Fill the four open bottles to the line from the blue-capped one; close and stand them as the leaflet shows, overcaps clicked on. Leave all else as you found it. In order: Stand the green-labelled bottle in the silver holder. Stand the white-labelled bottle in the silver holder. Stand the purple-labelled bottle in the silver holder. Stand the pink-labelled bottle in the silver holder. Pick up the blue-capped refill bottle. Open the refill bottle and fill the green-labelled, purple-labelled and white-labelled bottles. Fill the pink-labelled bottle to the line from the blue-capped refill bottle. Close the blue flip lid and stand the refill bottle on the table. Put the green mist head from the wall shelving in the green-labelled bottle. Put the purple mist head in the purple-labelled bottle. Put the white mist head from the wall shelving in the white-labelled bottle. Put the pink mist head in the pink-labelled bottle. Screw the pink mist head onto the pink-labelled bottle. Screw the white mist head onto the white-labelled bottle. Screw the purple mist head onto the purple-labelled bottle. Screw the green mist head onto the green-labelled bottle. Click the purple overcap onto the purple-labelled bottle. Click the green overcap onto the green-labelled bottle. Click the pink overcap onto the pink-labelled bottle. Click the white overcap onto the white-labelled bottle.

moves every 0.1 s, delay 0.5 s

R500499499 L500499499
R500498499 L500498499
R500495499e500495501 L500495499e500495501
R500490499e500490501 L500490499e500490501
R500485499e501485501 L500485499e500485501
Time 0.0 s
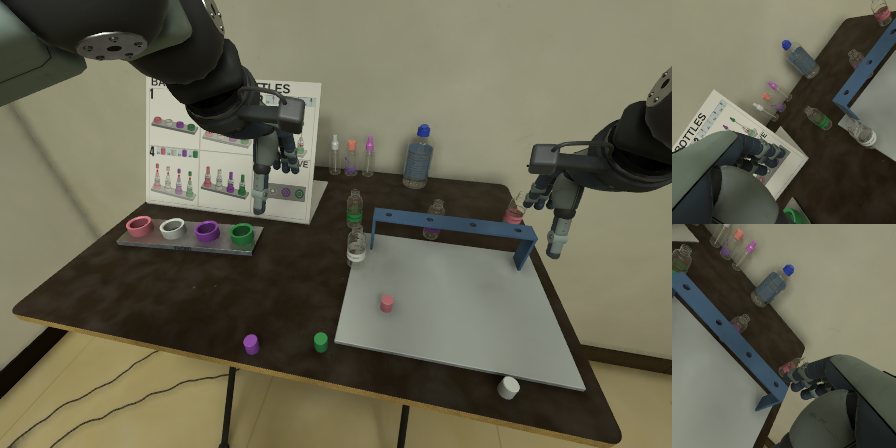C538 R561555324500600501526499597081t513490603i518589604m503590605r489590602e573508232 L478548332500600499474500403081t513510603i518411604m503411605r489410602e420512270 E515538

R500481499e501482501 L500481499e500482501
R500478499e499479501 L500477499e501479500
R500474499e498478500 L500474499e503477499
R500473499e498478500 L500473499e503477499
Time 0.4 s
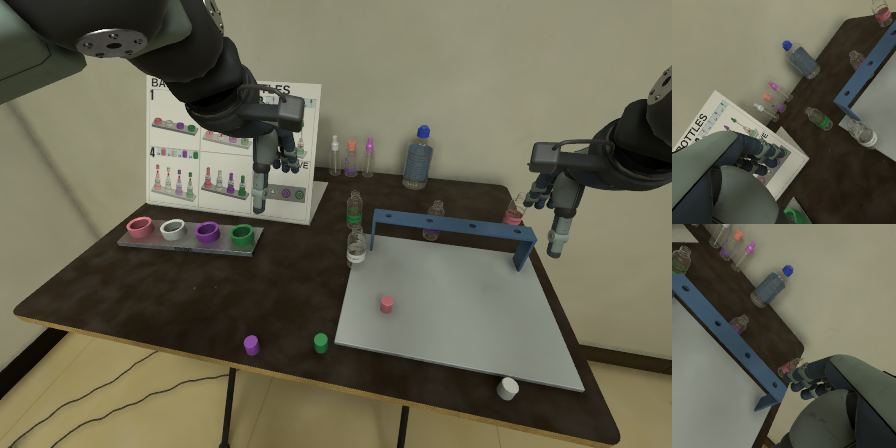C538 R561555324500600501526499597081t513490603i518589604m503590605r489590602e573508232 L478548332500600499474499403081t513510603i518411604m503411605r489410602e420512270 E515538

R500476499e499479501 L500476499e501479500
R500478499e500480501 L500479499e500480501
R499481499e501480501 L500481499e500480501
R499480499e500479501 L500480499e500479501
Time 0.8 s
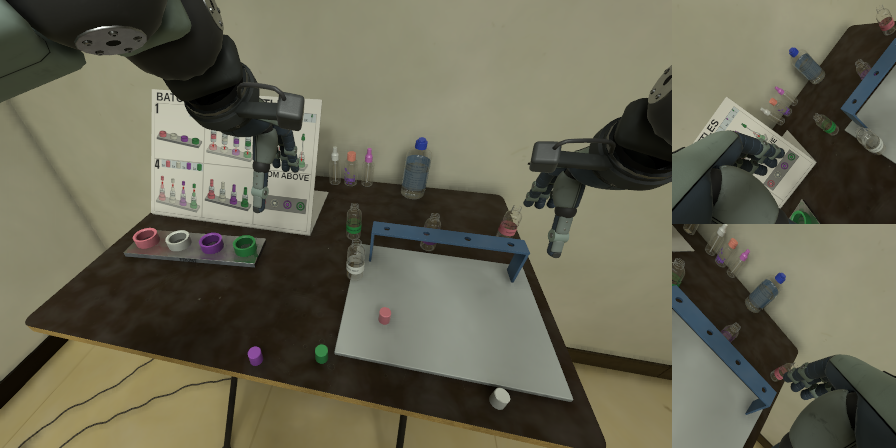C538 R561555324499600501526499597081t513490603i518589604m503590605r489590602e573509232 L478547332500600499474499403081t513510603i518411604m503411605r489410602e420513270 E515538

R500478499e500479501 L500478499e500479501
R500477499e500479501 L500477498e501479501
R500479499e500479501 L500478498e500479501
R500479499e500479501 L500479499e500479501
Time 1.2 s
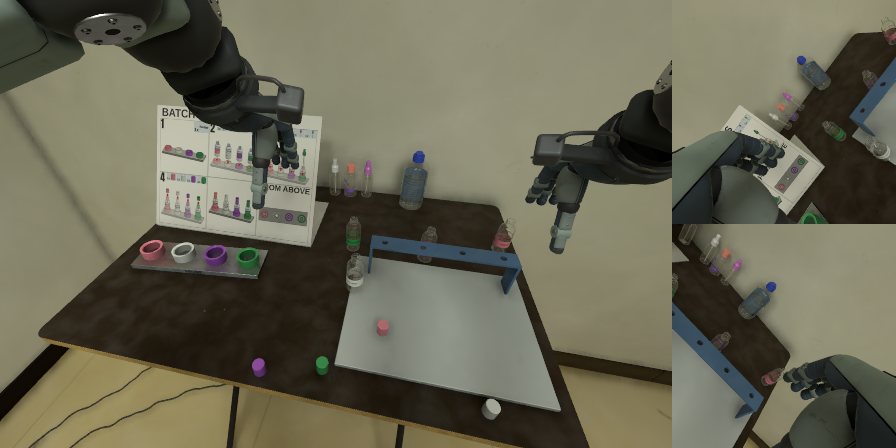C538 R561554324500600501526499597081t513490603i518589604m503590605r489590602e573507232 L479546332500600499474499403081t513510603i518411604m503411605r489410602e421512270 E515538

R500478499e500479501 L500478499e501479500
R500479499e500479501 L500479499e500479501
R500479498e500479501 L500479499e500479501
R500478498e500479501 L500478499e500479501
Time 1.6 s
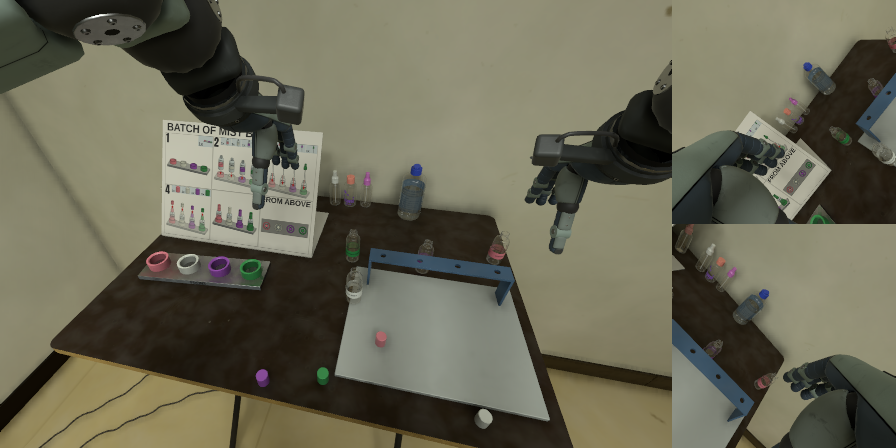C538 R561554324499600501526499597081t513490603i518589604m503590605r489590602e573509232 L479546332500600499474499403081t513510603i518411604m503411605r489410602e421513270 E515538

R500478499e500479501 L500478499e500479501
R500478499e500479501 L500478499e500479500
R500478499e500479501 L500478499e501479500
R500478499e500479501 L500478499e500479501
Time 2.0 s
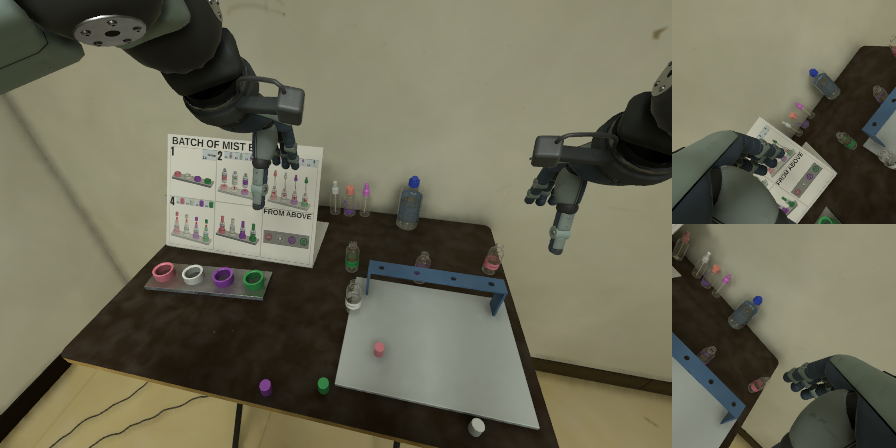C538 R561554324500600501526499597081t513490603i518589604m503590605r489590602e572509232 L479546332500600499474499403081t513510603i518411604m503411605r489410602e421513270 E515538

R500478499e500479501 L500479498e500479501
R500479499e500479501 L499479498e500479501
R500480499e501480501 L499479499e500480501
R500482499e502480501 L500482499e499480502
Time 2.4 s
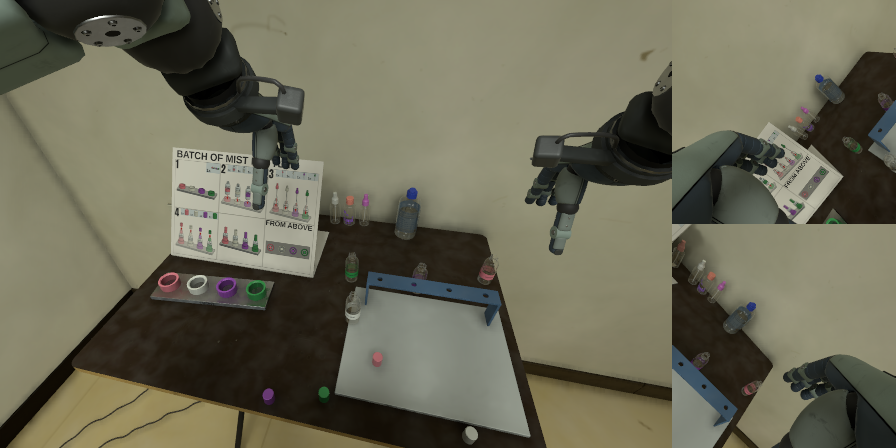C538 R561554324500600501526499597081t513490603i518589604m503590605r489590602e572509231 L479546332500600499474499403081t513510603i518411604m503411605r489410602e421513270 E515538

R500487498e503482502 L500487499e498483503
R500491499e502488501 L500491499e499489502
R500496499
hold
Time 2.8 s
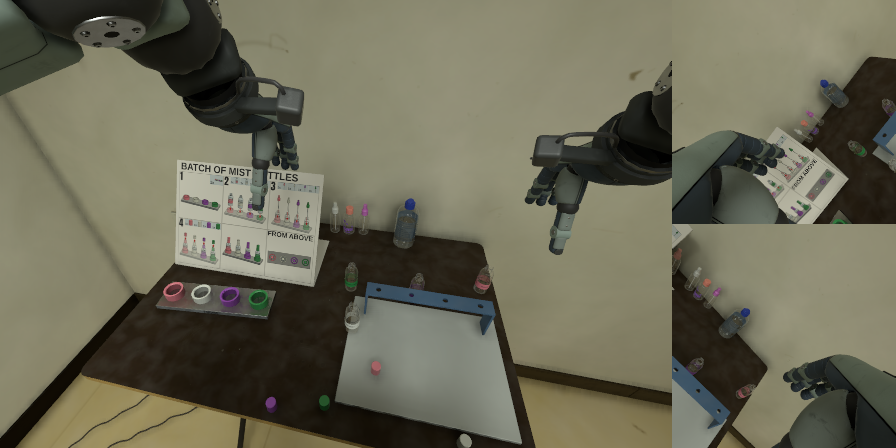C538 R561554324500600501526499597081t513490603i518589604m503590605r489590602e572509231 L478546332500600499474499403081t513510603i518411604m503411605r489410602e421513270 E515538

hold
hold
hold
E499508
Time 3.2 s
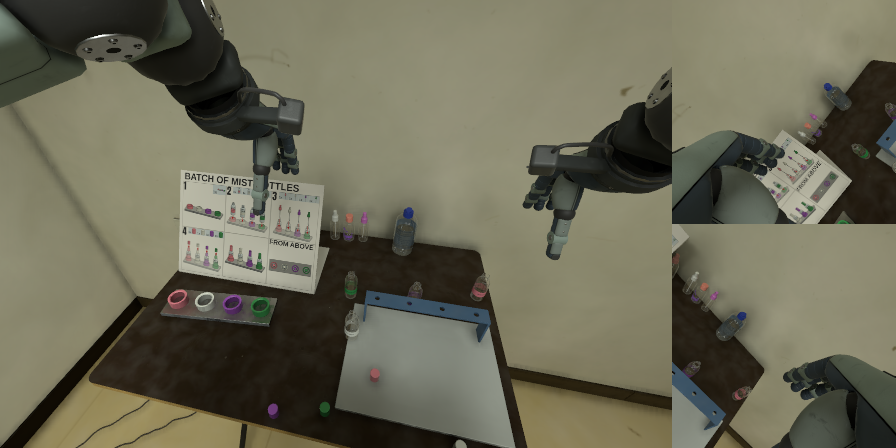C538 R561556324500600501526499597081t513490603i518589604m503590605r489590602e573508232 L478548332500600499474500403081t513510603i518411604m503411605r489410602e420512270 E515538

E496527
E492548
E491556
E493543
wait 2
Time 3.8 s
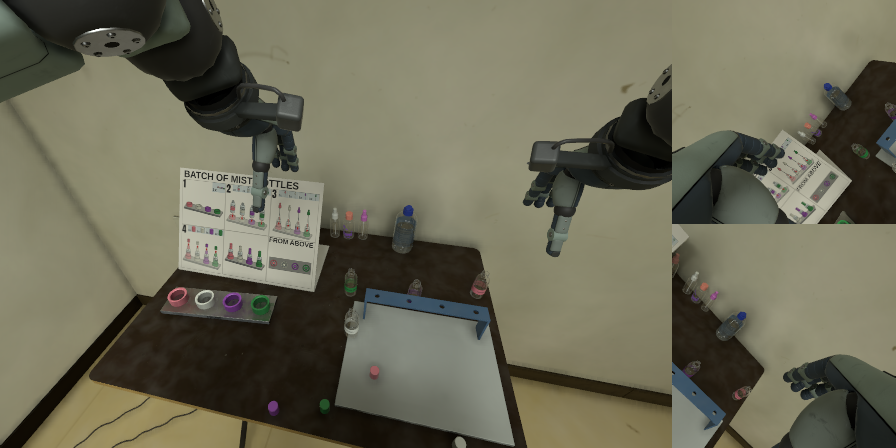C539 R561555324500600501525499597081t513490603i518589604m503590605r489590602e573507232 L478547332500600499474499403081t513510603i518411604m503411605r489410602e420512270 E515539

hold
hold
hold
hold
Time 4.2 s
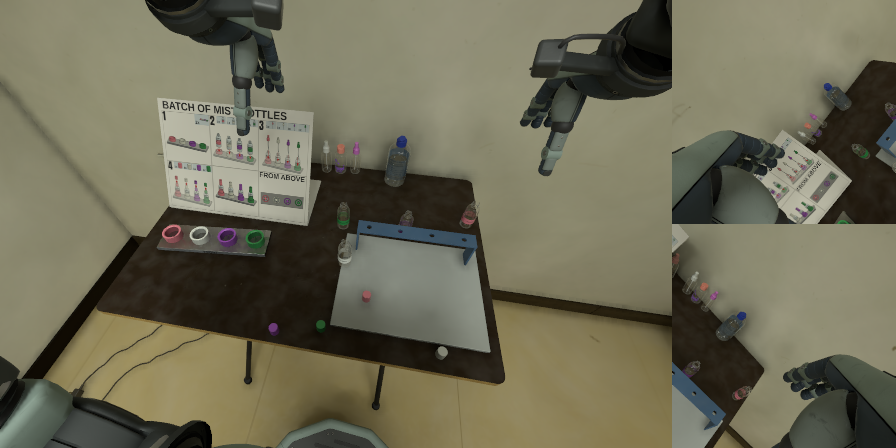C551 R557551329500600501522499598081t513490603i518589604m503590605r489590602e573503237 L475543334500600499477499403081t513510603i518411604m503411605r489410602e418508270 E513551

hold
Lr500501500
Li501500500r500515501
Li502500500m501500500r500540492
Lm502500500r502553468
Lr502538454
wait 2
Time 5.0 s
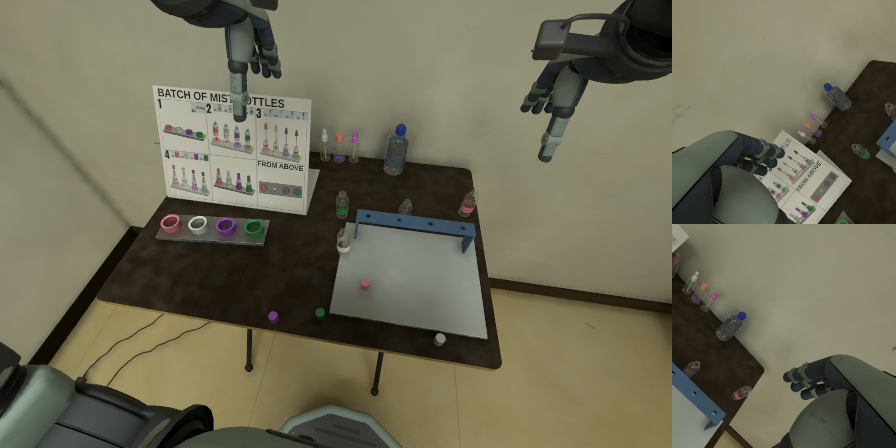C552 R557551330500600501522499598081t513490603i518589604m503590605r489590602e573503238 L474543334500600499478499403081t513510603i518411604m503411605r489411602e418507270 E513552

Lr500500495
L501501499t500499500i500504501m500501500
L503509504t500496501i500508501m500505500
L506521511t500492501m500508500
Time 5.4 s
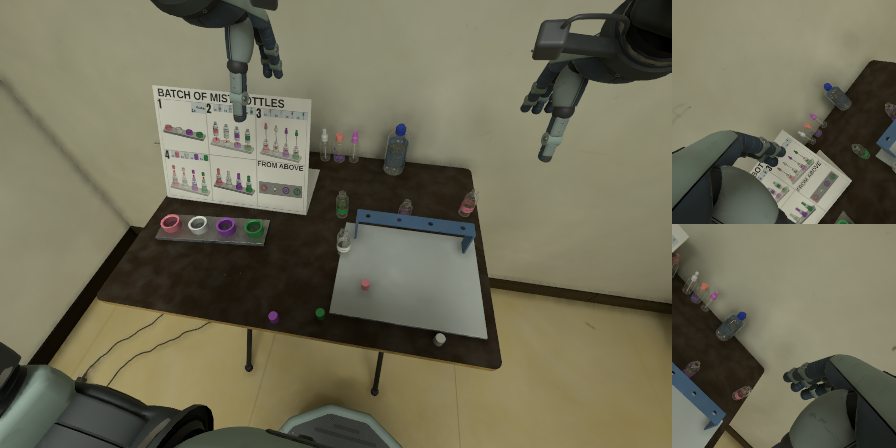C552 R557551330499600501522499598081t513490603i518589604m503590605r489590602e573503238 L474543334500600499478499403081t513510603i520411604m505411605r491466565e418507270 E513552

L510534519500499500500t500492501i500505500m500505500
L513545525t500494500i500503500m500505500
L515550528501499500500t500497500i500501500m500502500
L515552529501499500500t500485501i500508501m500508500r500500498
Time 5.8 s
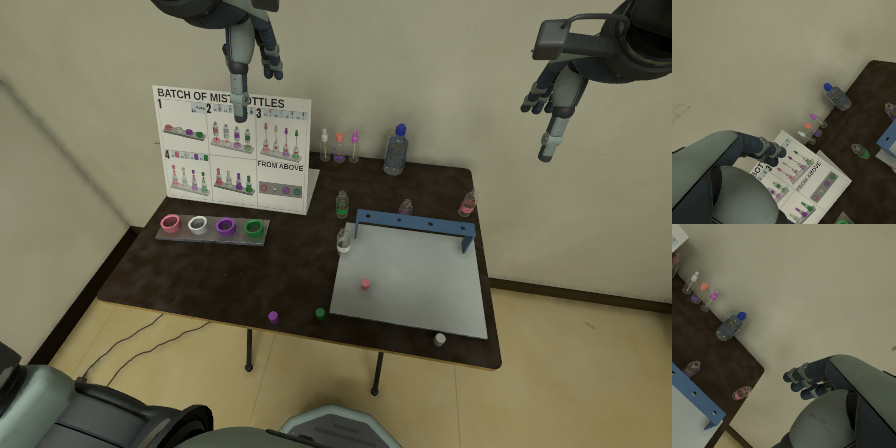C552 R557551330500600501522499598081t513490603i518589604m503590605r489590602e573503238 L475544334500600500478500403081t513510603i520414605m505411605r491466556e418507270 E513552

L515553529501499500500t500499500i500501500m500502500r501500500
L515552528501499500500m500501500e518519535
L516553528500499500500m500499500r500500501e520523536
L515552529500498499500
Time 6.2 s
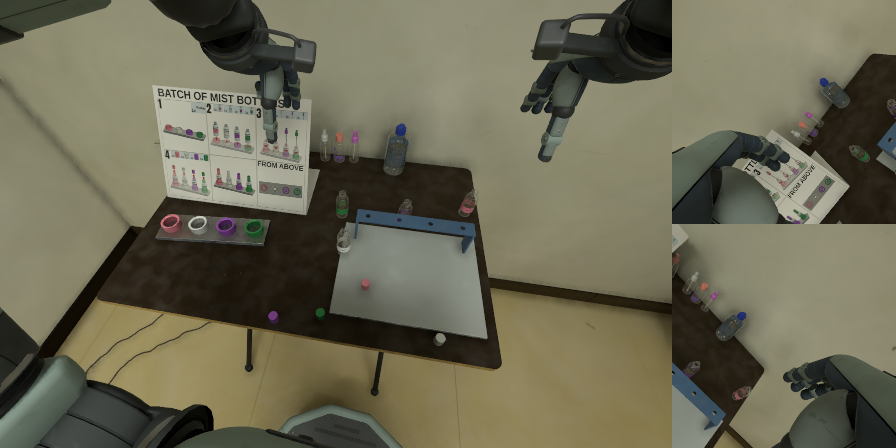C552 R557551330500600501522499598081t513490603i518589604m503590605r489590602e573503238 L479560344500600499479499402069t513501604i520421605m505419605r491466556e420510279 E513552

L515552529
L515552528501499500500
L515551528
L515551529501499500500
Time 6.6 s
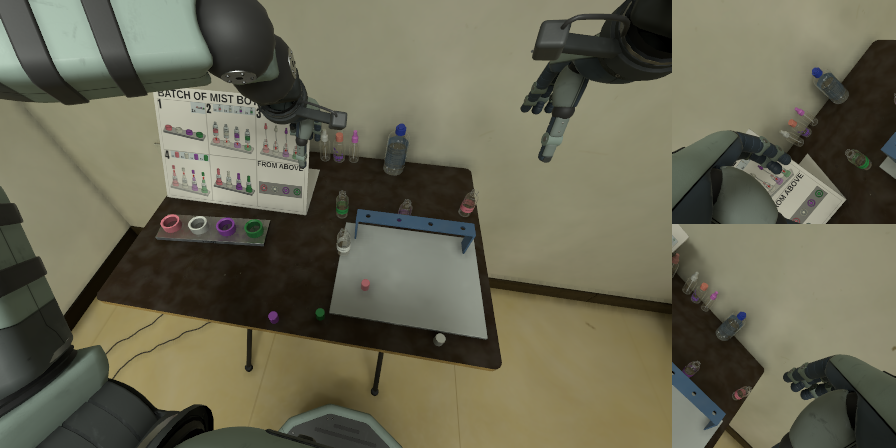C552 R557551329500600501522499598081t513490603i518589604m503590605r489590602e573503238 L486583357500600499480499402063t513498605i520422606m505422605r492466555e426517293 E513552

L515551529
L514548527501499500500
L511539522
L508530516
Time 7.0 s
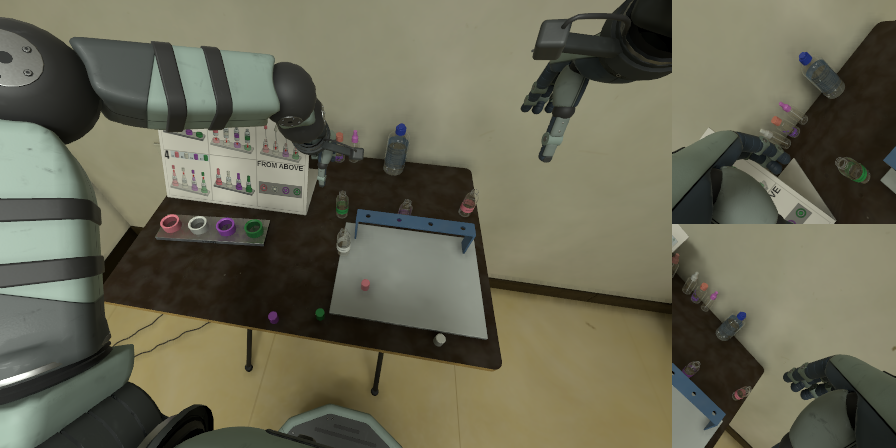C552 R557551329500600501522499598081t513490603i518589604m503590605r489590602e573503237 L493606369500600499482499402065t513499604i520422605m505422605r491466556e436528306 E513552

L505515508
hold
hold
hold
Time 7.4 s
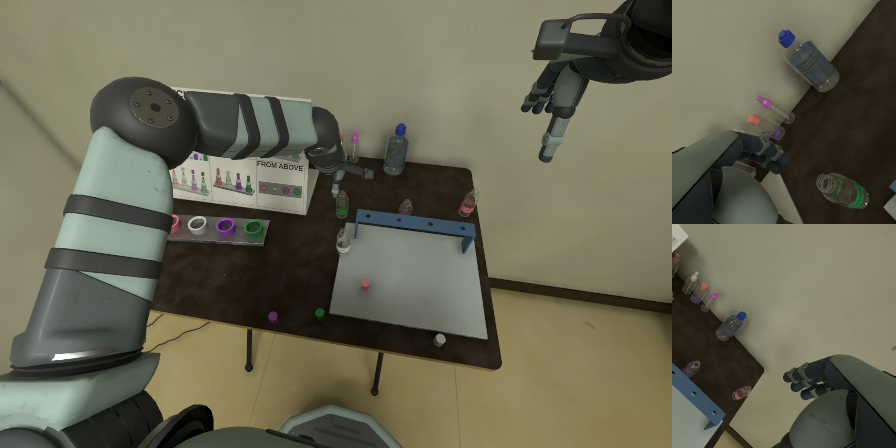C552 R557551329499600501522499598081t513490603i518589604m503590605r489590602e573503237 L499630382500600499484499401065t513500604i520422605m505422605r491466556e451547317 E513552

hold
hold
hold
L499498499
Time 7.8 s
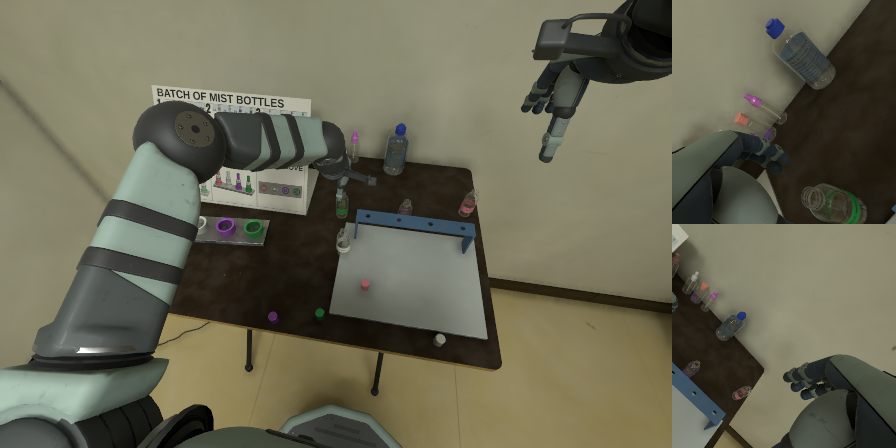C552 R557551329499600501522499598081t513490603i518589604m503590605r489590602e573503237 L501634385500600500484500401065t513500604i520422605m505422605r491466556e454550318 E513552

hold
hold
hold
L500507498t500496500i500503500m500503500
L500514497t500493500i500506500m500507500
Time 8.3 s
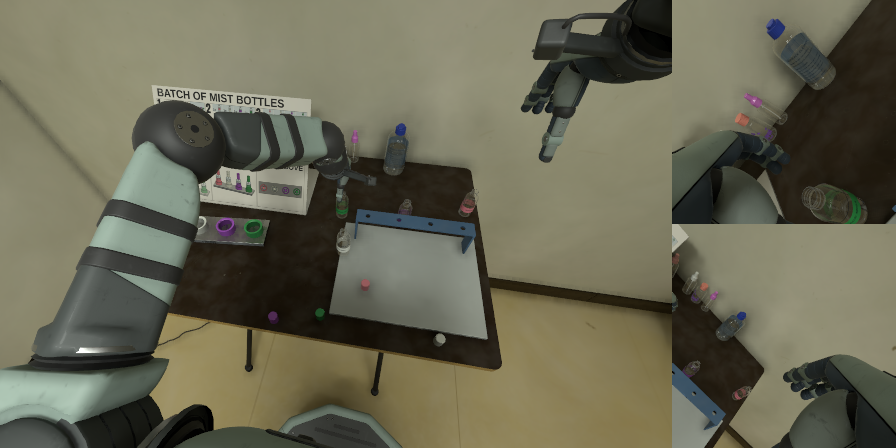C552 R557551329499600501522499598081t513490603i518589604m503590605r489590602e573503237 L501634385500600500484500401065t513500604i520422605m505422605r491466556e454550318 E513552

L500517497t500490500i500509500m500510500
L500515498t500489500i500510500m500511500
L501513498t500488500i500511500m500511500e501513503
L500511498t500489500i500511500m500511500
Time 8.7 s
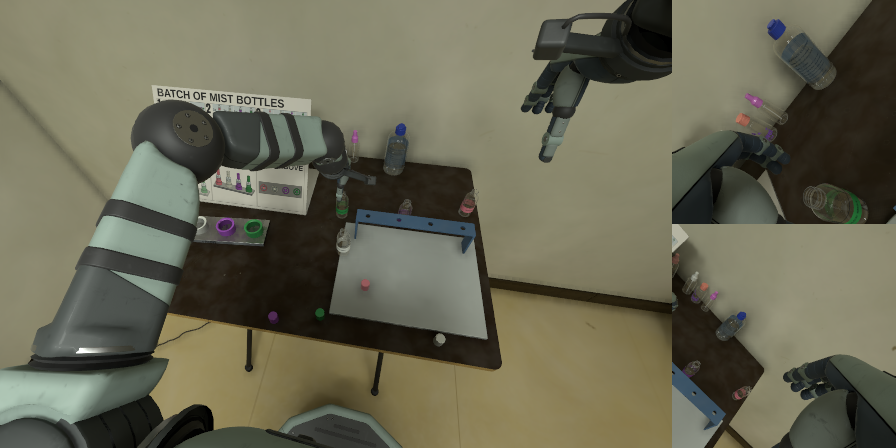C552 R557551329499600501522499598081t513490603i518589604m503590605r489590602e573503237 L501635385500600500484500401064t513499604i520422605m505422605r491466556e454551318 E513552

L499509499t500490500i500510500m500505500
L499506499t500497500i500505500m500505500
L500503499t500500499i500501499m500502499
Lt501494498i500504498m500504498r500500498
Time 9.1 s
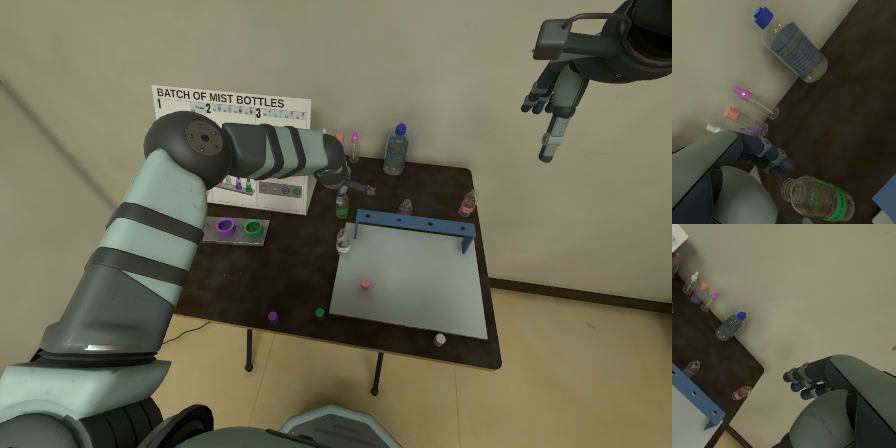C552 R557551329499600501522499598081t513490603i518589604m503590605r489590602e573503237 L501641384500600500484500401043t513488604i520432605m505433605r491466556e454554319 E513552

L499503498500500500500t501487497i499506499m500506498
Lt501485497i499507499r500500497
Lm500506499
Lt502486497i499508498m500507498r500500498
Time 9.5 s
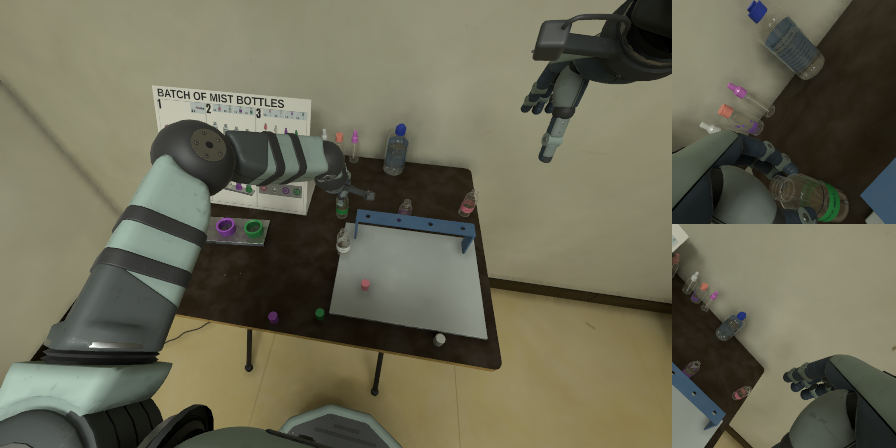C552 R557551329499600501522499598081t513490603i518589604m503590605r489590602e573503237 L501644384500600500484500401028t513481605i520440606m505441605r491466556e454557320 E513552

Lr500500498
L499500498r500500498
L497490497
L491480496r500500498
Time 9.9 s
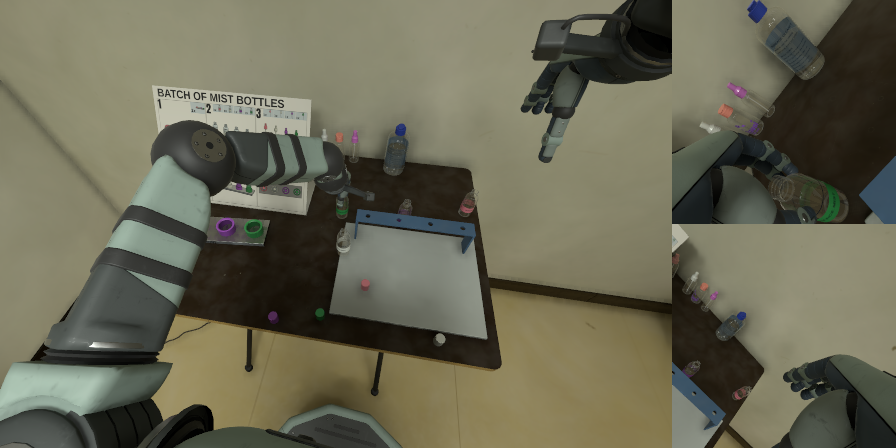C552 R557551329499600501522499598081t513490603i518589604m503590605r489590602e573503237 L501644384500600500484500401026t512480604i520441605m505442605r491466553e454557320 E513552

L472479492
L453485487
L441491484r500499498
L438494483
L438496483e445493484
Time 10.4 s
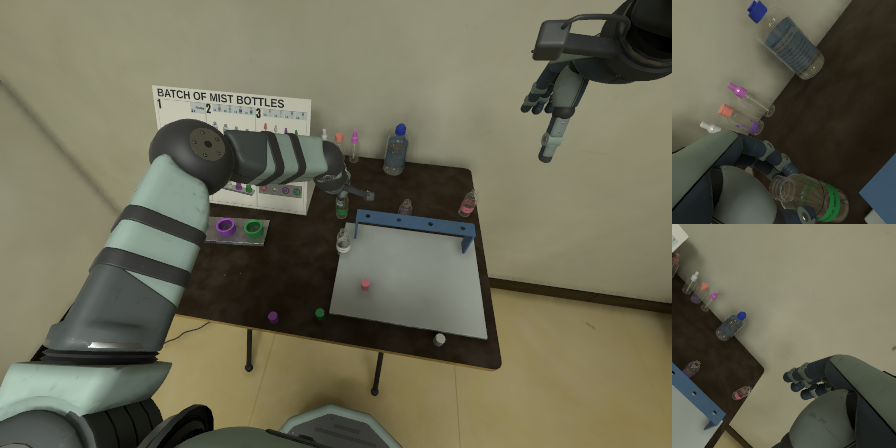C552 R557551329499600501522500598081t513490603i518589604m503590605r489590602e573503237 L500642384500600500484500401026t513480604i520441605m505442605r492466550e452554319 E513552

L440496483e445497480
L442496483r500499499e449500477
L444496484e453502475
L454497486e463504478
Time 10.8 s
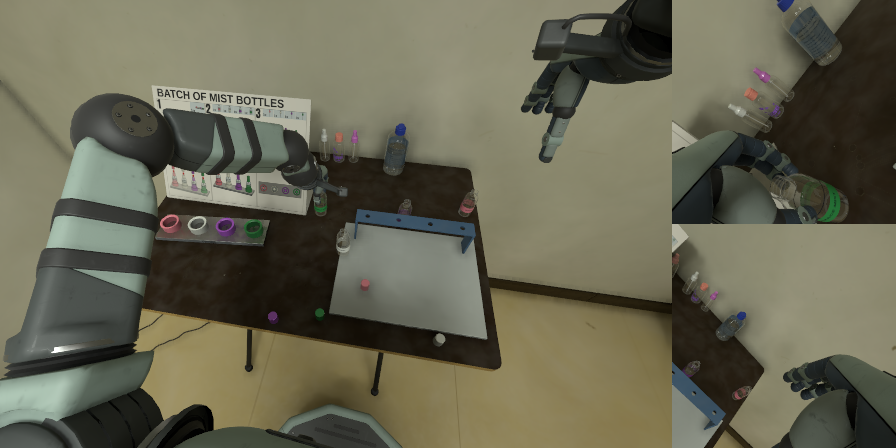C552 R557551329499600501522499598081t513490603i518589604m503590605r489590602e573503237 L483636379500600500484500401026t513480604i520441605m505442605r491466549e437547317 E513552

L468498490e476504484
L485499495e490503493
Le498502499
hold
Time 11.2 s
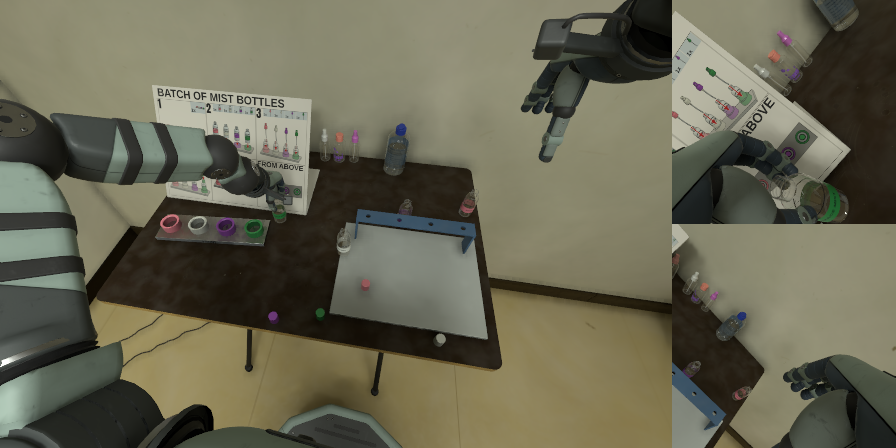C552 R557551329499600501522499598081t513490603i518589604m503590605r489590602e573503237 L454635372501600501484501401026t513480604i520441605m505442605r491465547e408545305 E513552

L500499499
hold
L501504498
L502511498
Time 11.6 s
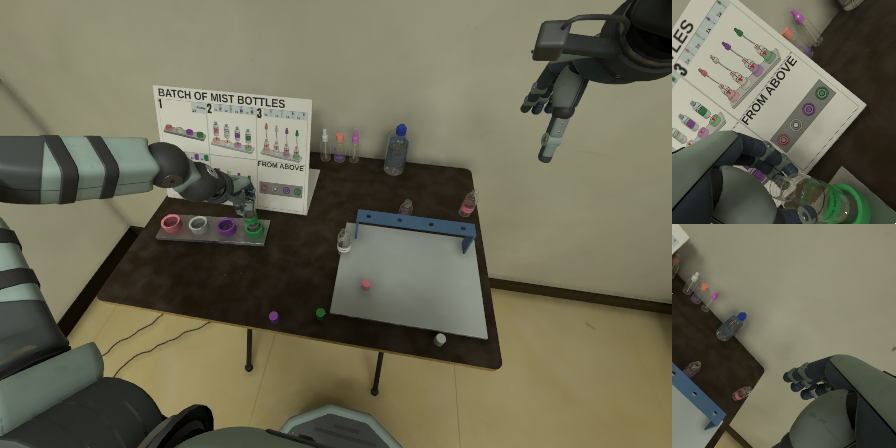C552 R557551329500600501522499598081t513490603i518589604m503590605r489590602e574503237 L443634369501600501484501401026t513480604i520441605m505442605r491464547e401546300 E513552

L502515499
L501515499
L500509499
L500503498
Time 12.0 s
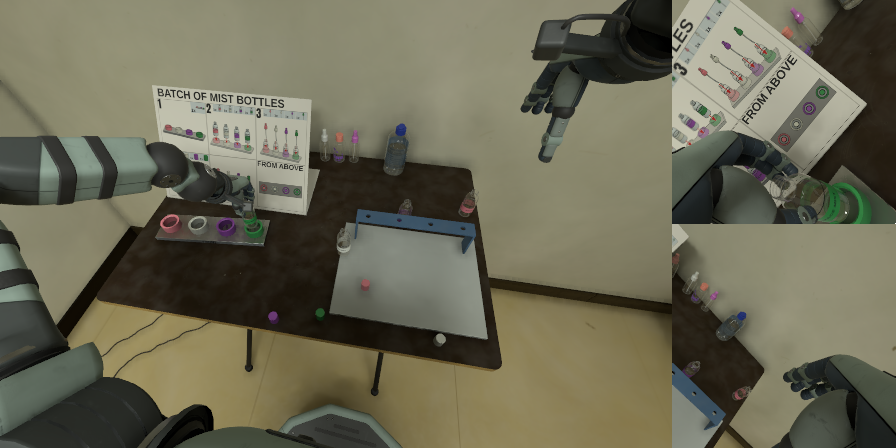C552 R557551329500600501522499598081t513490603i518589604m503590605r489590602e573503237 L443634369500600500484500401026t513480604i520441605m505442605r491464547e400546300 E513552

hold
hold
Lt500489498i500506499m500504499
Lt500496500i500502500m500501500
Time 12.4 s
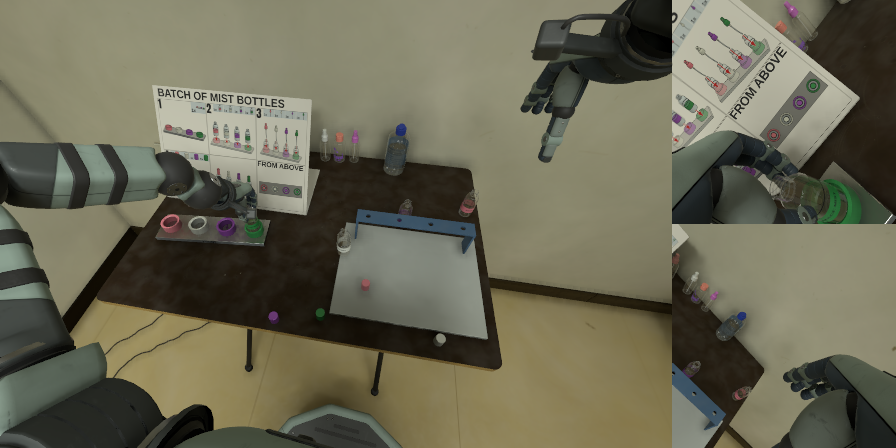C552 R557551329500600501522499598081t513490603i518589604m503590605r489590602e573503237 L443640368500600500484500401026t513480604i520441605m505442605r491464547e402549302 E513552

L500499499t500501500i500499500m500499500
hold
Lt500501500i500499500m500499500
Li500499500
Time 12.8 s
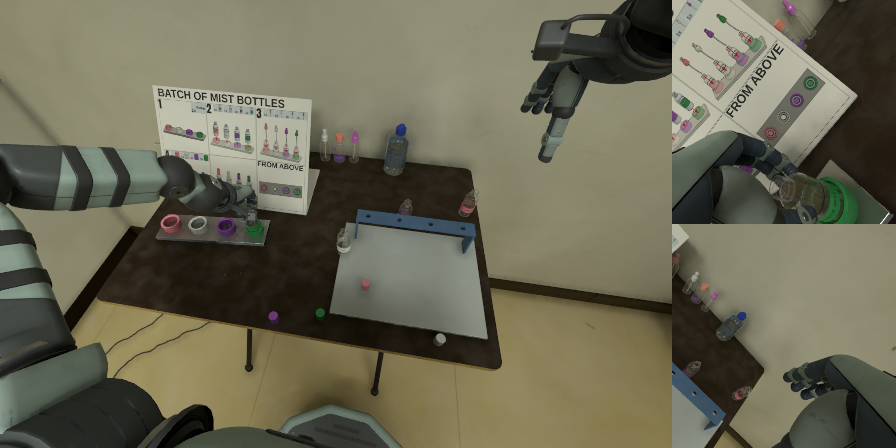C552 R557551329500600501522499598081t513490603i518589604m503590605r489590602e573503237 L443641368500600500484501401026t513480604i520441605m505442605r491464547e402549302 E513552

Lt500503500i500497500m500497500
Lt500506500i500493500m500493500r500501503
Lt500509500i500491500m500490500r500501504
Lt500511500i500489500m500488500r500500506
Lt500512500i500489500m500488500r500501505
Lr500501504
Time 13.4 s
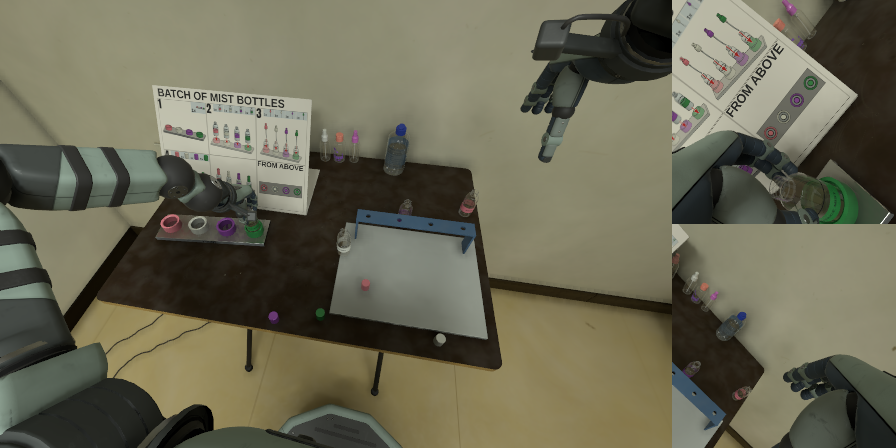C552 R557551329500600501522499598081t513490603i518589604m503590605r489590602e573503237 L443641368500600500484500401030t513483605i520439605m505440605r491464547e402549302 E513552

Lr500501503
hold
hold
hold
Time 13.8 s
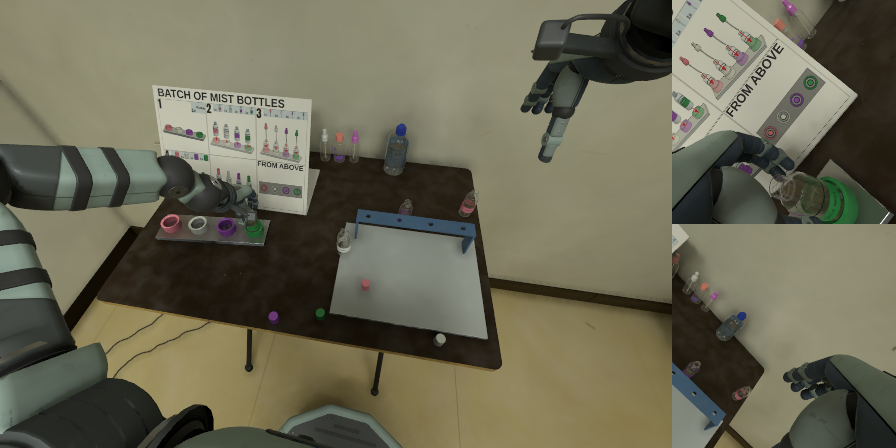C552 R557551329500600501522499598081t513490603i518589604m503590605r489590602e573503237 L443641368500600500484500401048t513491605i520430605m505430605r492465551e402549302 E513552

L501498499
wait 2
L500498499
L500496499
L501483498
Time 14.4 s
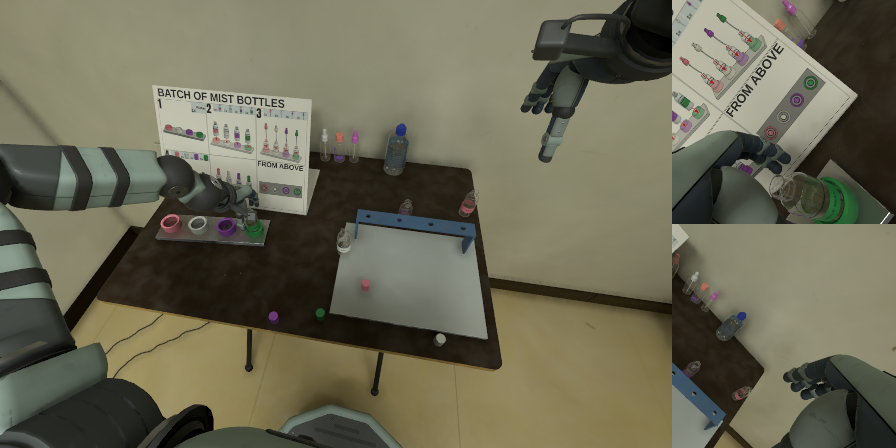C552 R557551329500600501522499598081t513490603i518589604m503590605r489590602e573503237 L443641368500600500484500401065t513500605i520422605m505422605r492466555e402549302 E513552

L506471497
L525472493500503500500
L545482488500506500500
L557493485500507500500
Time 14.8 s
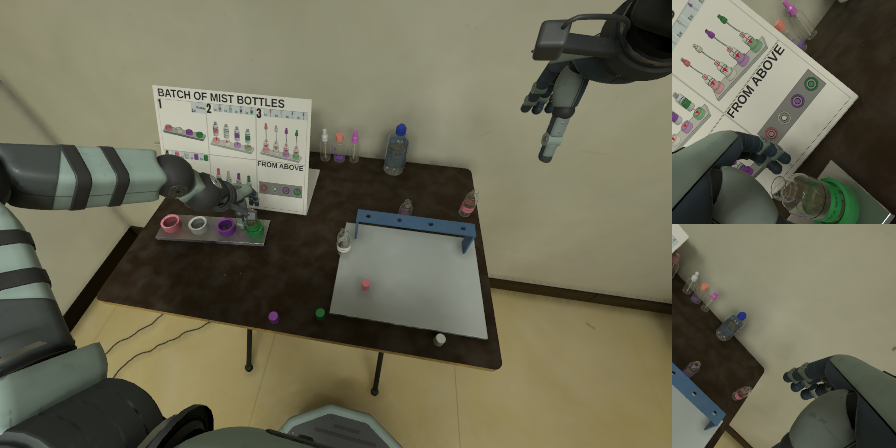C552 R557551329500600501522499598081t513490603i518589604m503590605r489590602e573503237 L443640368500600500484500401065t513500605i520422605m505422605r492466555e402549302 E513552

L561500483500507500500e537494520
L561502483500508501500e540497520
L560502483500508500500
L560502483500508500500
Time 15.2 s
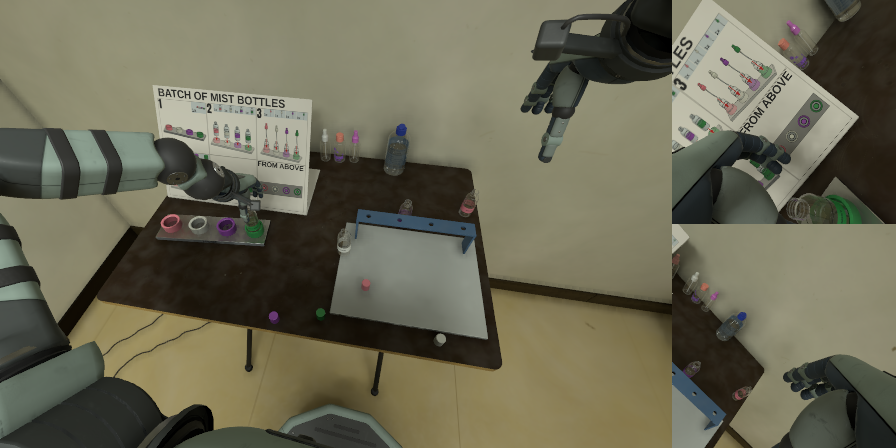C552 R557551329500600501522499598081t513490603i518589604m503590605r489590602e574503237 L450631367501600500481501402065t513500605i520422605m505422605r492466555e403544300 E513552

L557502484500508500500
L549501486500506500500
L536500489500504500500
L518500494500503500500
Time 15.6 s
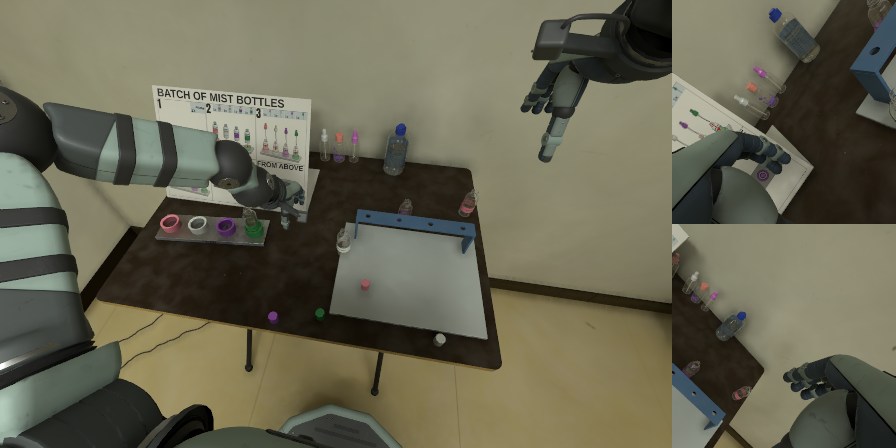C552 R557551329500600501522499598081t513490603i518589604m503590605r489590602e573503237 L476631360500600500470500405065t513500605i520422605m505422605r492466555e417540308 E513552

L505500497
hold
hold
L500506499t500499500i500502500m500502500
